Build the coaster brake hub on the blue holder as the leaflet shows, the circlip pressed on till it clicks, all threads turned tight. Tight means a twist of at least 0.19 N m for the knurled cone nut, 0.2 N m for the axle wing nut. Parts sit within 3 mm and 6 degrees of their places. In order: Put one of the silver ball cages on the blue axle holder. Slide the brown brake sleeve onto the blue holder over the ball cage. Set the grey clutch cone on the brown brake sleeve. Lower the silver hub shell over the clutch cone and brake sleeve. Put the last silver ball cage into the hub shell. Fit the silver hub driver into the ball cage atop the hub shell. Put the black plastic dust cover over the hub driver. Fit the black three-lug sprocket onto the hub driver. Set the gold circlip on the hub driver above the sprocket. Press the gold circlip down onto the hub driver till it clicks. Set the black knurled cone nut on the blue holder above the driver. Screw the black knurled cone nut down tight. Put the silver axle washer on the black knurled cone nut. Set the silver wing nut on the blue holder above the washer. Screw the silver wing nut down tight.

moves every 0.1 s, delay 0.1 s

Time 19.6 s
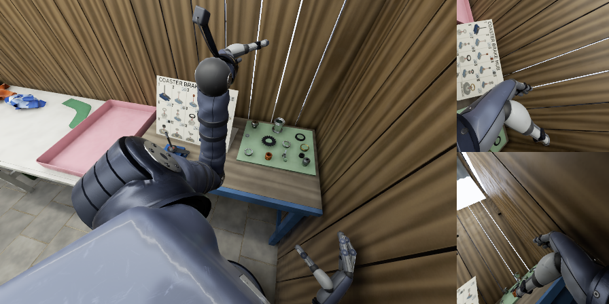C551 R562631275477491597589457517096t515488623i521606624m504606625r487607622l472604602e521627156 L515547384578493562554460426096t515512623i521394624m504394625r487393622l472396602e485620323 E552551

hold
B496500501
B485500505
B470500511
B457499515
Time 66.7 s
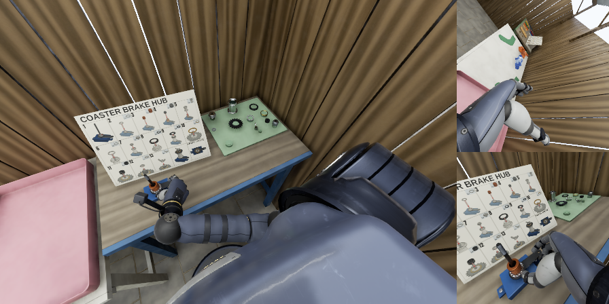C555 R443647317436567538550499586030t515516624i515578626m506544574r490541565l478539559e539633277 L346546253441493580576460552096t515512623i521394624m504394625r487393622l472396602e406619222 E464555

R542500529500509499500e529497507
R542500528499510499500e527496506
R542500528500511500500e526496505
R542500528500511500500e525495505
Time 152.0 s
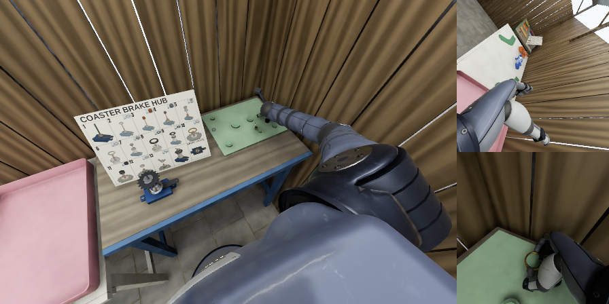C555 R550663431472585545583499555022t516520606i517572608m507544572r490540564l479539557e577596328 L346546253441493580576460552096t515512623i521394624m504394625r487393622l472396602e406619221 E464555

Rm500500497r500501498l500501498
hold
R500499500
R500494500
R500487500
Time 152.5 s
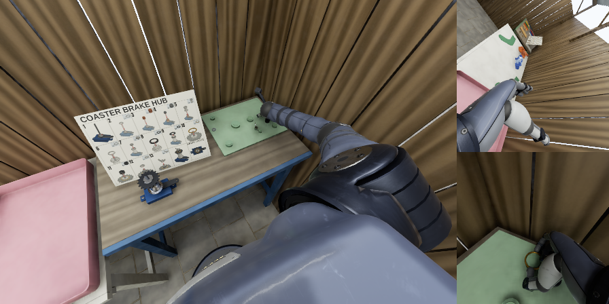C555 R550663431472585545583499555022t517521606i517572608m507544568r490541561l479540555e577596328 L346546253441493580576460552096t515512623i521394624m504394625r487393622l472396602e406619221 E464555

R496479495500499500500
R488476488500498500500
R477480477500496500500i501496499r500501499
R467487468500493500500i501495499m500500499l500500499e515492495
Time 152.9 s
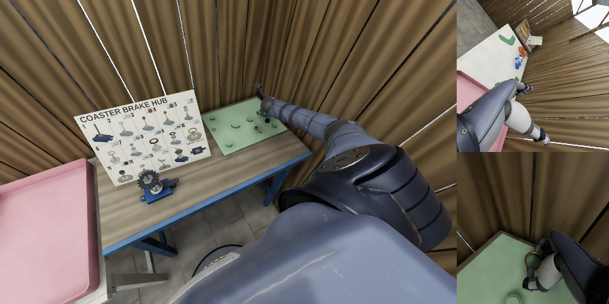C555 R547655429471585544583499556022t517521606i517572608m507544568r490541561l479540555e582592328 L346546253441493580576460552096t515512623i521394624m504394625r487393622l472396602e406619221 E464555

R462491464500490500500t500503499m500500498r500501498e513493496
R462492464500488500500t500504499i501494498m500500497r500501498l500501498e510495496
R462492464499487500500i501493498m500500497r500501497e508496496
R462492463499486500500t500505499l500501498e506497497
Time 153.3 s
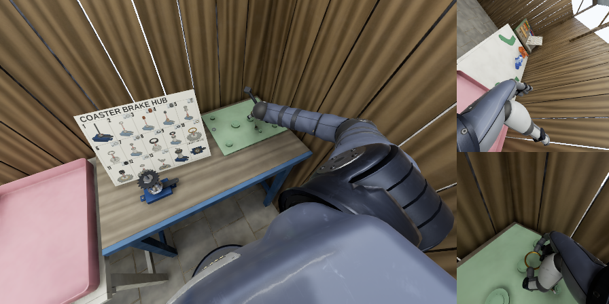C555 R532650414465585541574498567022t517521607i517572608m507544566r490542559l478540554e587589326 L346545253441493580576460552096t515512623i521394624m504394625r487393622l472396602e406619221 E464555

R462492463500486500500m500501498r499501498l500501498e504499497
R462492464500486501500e501501498
R462492464500487501500e499503499
R462492464500487500500e496504501
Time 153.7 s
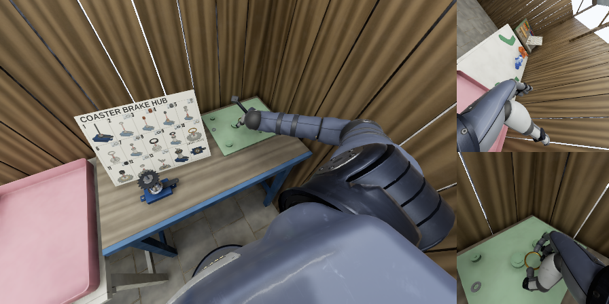C555 R514647398458585532559499581023t517521607i517572608m507545564r490543557l478542551e589589324 L346546253441493580576460552096t515512623i521394624m504394625r487393622l472396602e406619221 E464555

R462491464500486500500t500504498i501495498
R461491464499486500500t499502499i500496499m500500501r500499501l501499501
R462492464499487500500m500499502r500499502l501499502
R462491464500487501500m500499503
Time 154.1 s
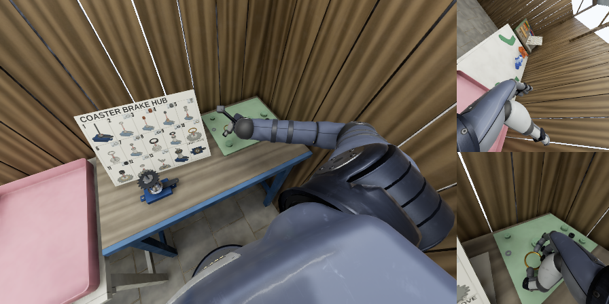C555 R497643381452585523541499591023t517521607i517572608m507545564r490543557l478542551e586592325 L346546253441493580576460552096t515512623i521394624m504394625r487393622l472396602e406619221 E464555

R462491464500486500500t500502499r500499502l500499502e485510503
R461492464500486500500e482510504
R462492464500487500500e480512503
R462491464500487501500e478513503
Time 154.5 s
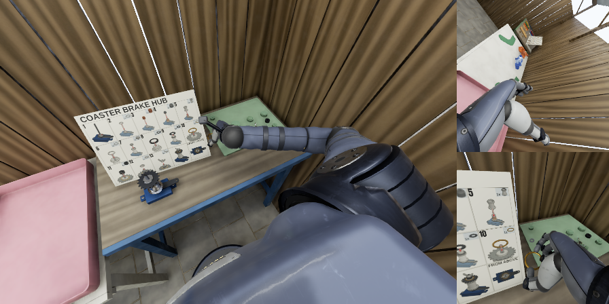C555 R480639365449585513522498598022t516521607i517572608m507544566r490541559l478540554e579597326 L346546253441493580576460552096t515512623i521394624m504394625r487393622l472396602e406619221 E464555

R462491464500486501500
R461491464499486500500
R461491464499487500500
R462492464500487500500e468511502
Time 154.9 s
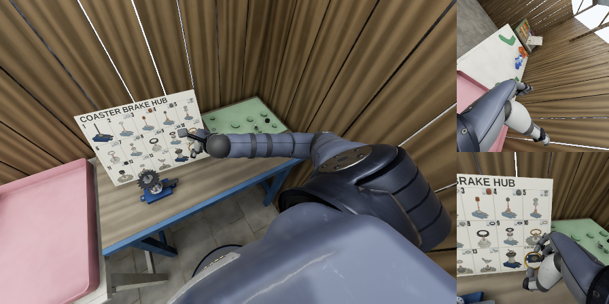C555 R462635349447585502501499600022t516521607i517572608m507544566r490541560l478540554e568603327 L346546253441493580576460552096t515512623i521394624m504394625r487393622l472396602e406619221 E464555

R462492464500487500500e466509502
R462491464500488500500e463509501
R462491464500491500500e460510498
R463493467500493500500e459509495
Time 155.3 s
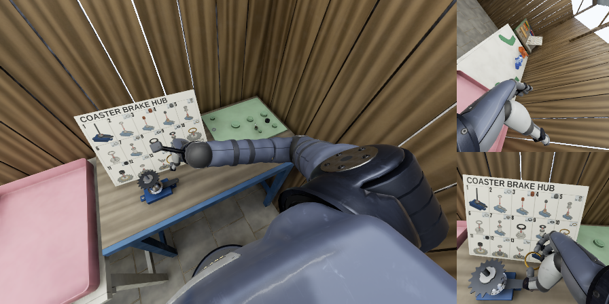C555 R445631333448585492482499598022t516521607i517572608m507544566r490541560l478540554e553608327 L346545253441493580576460552096t515512623i521394624m504394625r487393622l472396602e406619221 E464555

R466496473e462508492
R471500479e468507492
R480502486
R487501493500499501500
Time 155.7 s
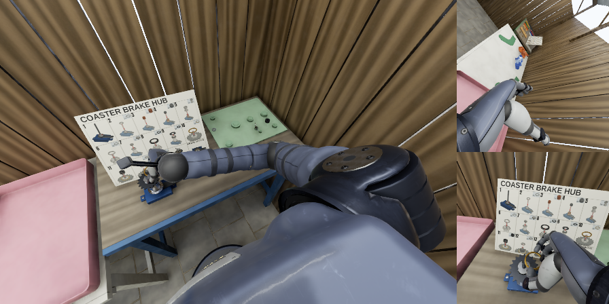C555 R430630321449585488476499597022t516521607i517572608m507544566r490541560l478540554e536612325 L346546253441493580576460552096t515512623i521394624m504394625r487393622l472396602e406619221 E464555

R494500497
hold
hold
hold
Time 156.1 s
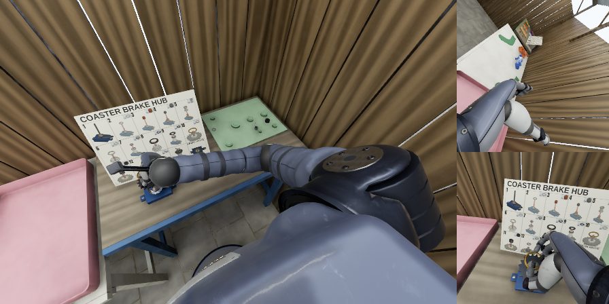C555 R427630318448585488475499597022t516521607i517572608m507544566r490541560l478540554e532613323 L346546253441493580576460552096t515512623i521394624m504394625r487393622l472396602e406619221 E464555

hold
R501501500500501500500
R501503501
R501506500
R501509500
R500512500
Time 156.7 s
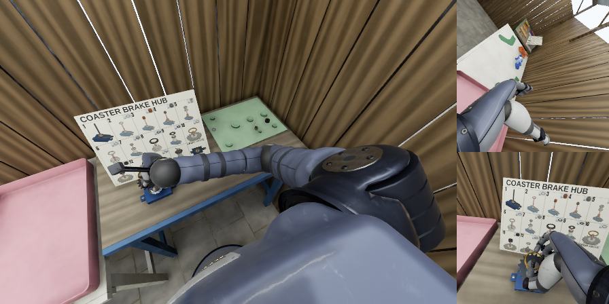C555 R427631319448585488476499597022t516521607i517572608m507544566r490541560l478540554e533613323 L346546253441493580576460552096t515512623i521394624m504394625r487393622l472396602e406619221 E464555

R500513500
R500512500
R501510500
R501508500
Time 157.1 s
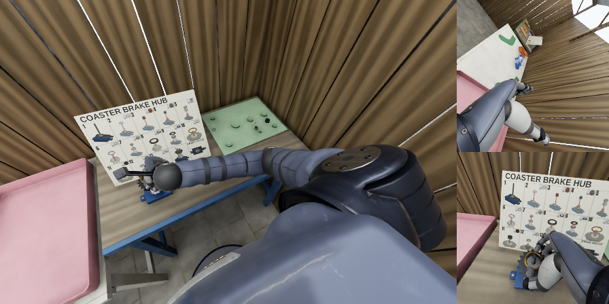C555 R427637319448585488476499597022t516521607i517572608m507544566r490541560l478540554e534615321 L346546253441493580576460552096t515512623i521394624m504394625r487393622l472396602e406619221 E464555

R500506500
R500503500
R500501500
hold
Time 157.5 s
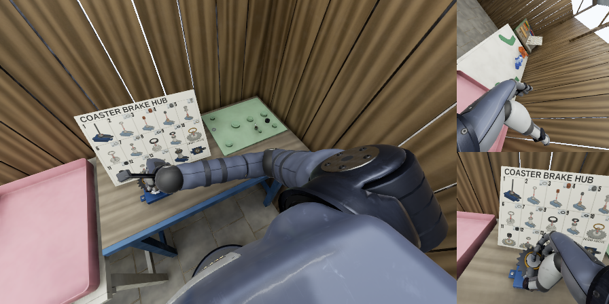C555 R427639319448584488476498597022t516521607i517572608m507544566r490541560l478540554e535615320 L346546253441493580576460552096t515512623i521394624m504394625r487393622l472396602e406619221 E464555

hold
R500501500500501499500t499501499i500498499m500500501
R500499500500502499500t499500500i500499500m500500501
R500492500500502500500t500498500i500502500m500500499e496497503
R500483500t499497500i500503500m500500499
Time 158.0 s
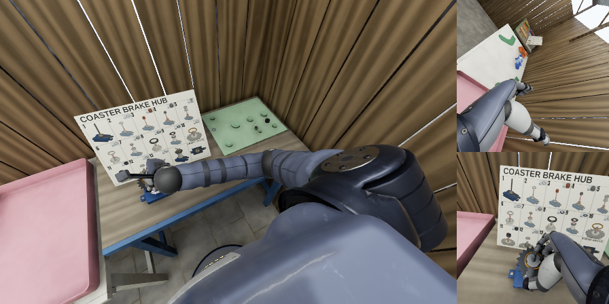C555 R427639319448585489478499598022t516521607i517572608m507544567r490541560l478540554e534616320 L346546253441493580576460552096t515512623i521394624m504394625r487393622l472396602e406619221 E464555

R500477500501498499500t500496500i500504500
R500475500502496496500t500498500m500500504r500500502l500500502
R499480500503492493500m500500506r500501503l501499504
R499489500505489490500t500501500m500500506r500500503l501499504
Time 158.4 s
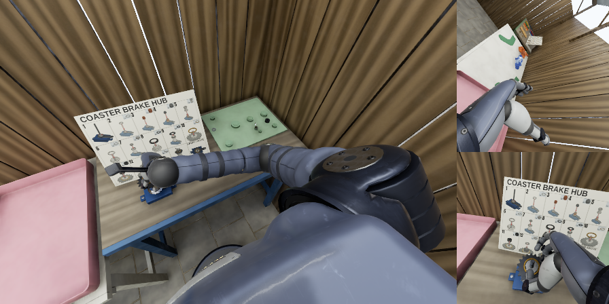C555 R427629319452587489474497597028t516517607i517576608m507544568r490541561l478540555e531613323 L346546253441493580576460552096t515512623i521394624m504394625r487393622l472396602e406619221 E464555

R499494500506487488500m500500504
R499495500506487488500r500500502l500500502e489482514
R499495500506487489500r500500502
R499495500506487489500
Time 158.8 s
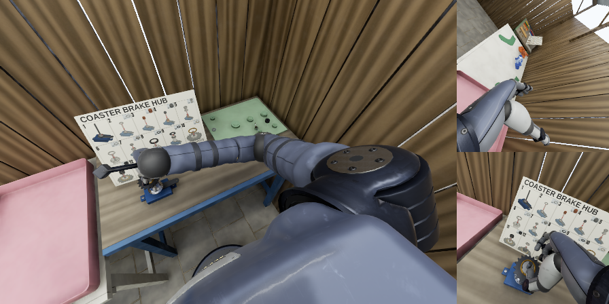C555 R427627319470595490455495589027t516518607i517576608m507544574r490541564l478539559e527606329 L346546253441493580576460552096t515512623i521394624m504394625r487393622l472396602e406619221 E464555

R499495499506487488500m500500501r500499501
R500494500506487488500r500499501
R500495500506487489500
R499496499506488490500
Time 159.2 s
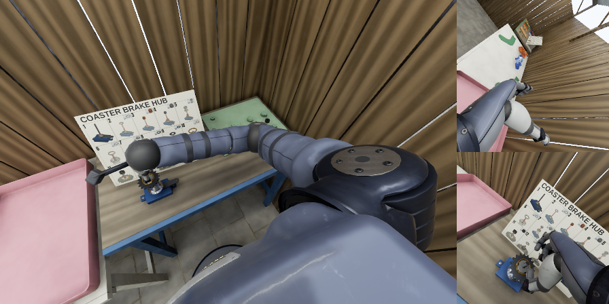C555 R428625319489599495438497578027t516518607i517576608m507543574r490541565l478539559e522599333 L346546253441493580576460552096t515512623i521394624m504394625r487393622l472396602e406619221 E464555

R499497499504491492500
R500498499503494495500
hold
R501499500500499499500
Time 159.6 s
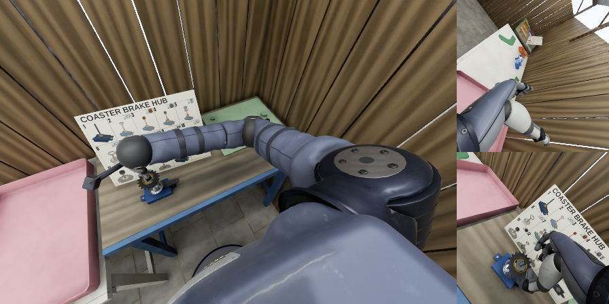C555 R428624319500600500428500570027t516518607i517576608m507543574r490540566l478539559e518595335 L346546253441493580576460552096t515512623i521394624m504394625r487393622l472396602e406619221 E464555

hold
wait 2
Rt501498504i500503505m499500504
Rt502491512i501513513m499505522
Rt501481517i504523516m498529544
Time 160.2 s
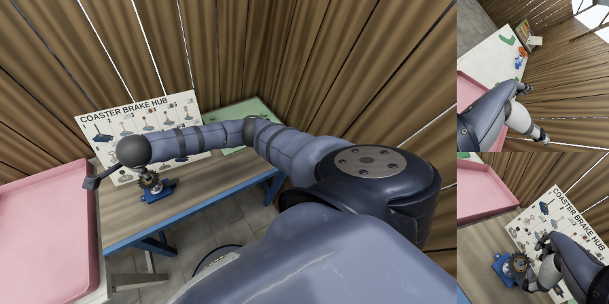C555 R428624319500600500428500569028t516517608i516577610m506543575r490540566l478539559e518595335 L346546253441493580576460552096t515512623i521394624m504394625r487393622l472396602e406619221 E464555

Rt500475512i505523510m499554544
Rt501480504i505512503m499550527
Rt498490499i504506499m503533505
R500500500t498496498m502516499
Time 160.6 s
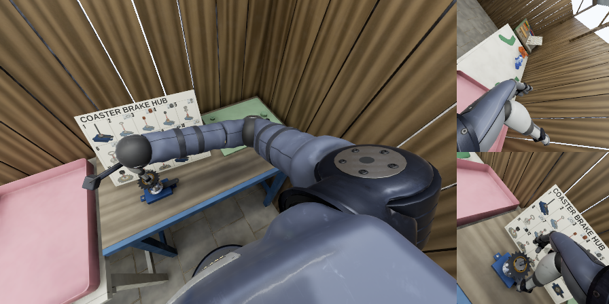C555 R428624319500600500428500570090t517492624i521603625m504590626r490540566l478539559e518595335 L346546253441493580576460552096t515512623i521394624m504394625r487393622l472396602e406619221 E464555

Rt498498499
hold
Rt499499500
Rt499506501i500495501m500496500
R500501500500499500500t500518501i500486501m500488500
